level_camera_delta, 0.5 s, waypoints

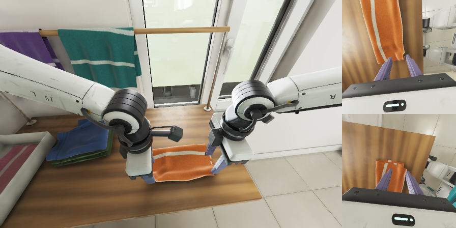R 137 403 213, -6 100 5, 12 6 -99, 50. L -64 404 184, 5 100 6, 12 6 -99, 50. Base. Head 0 42. Camera 466, 0 67 74, 100 0 0

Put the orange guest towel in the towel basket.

R495547493500500500504 L504547497500500499503 B500500500 E499500
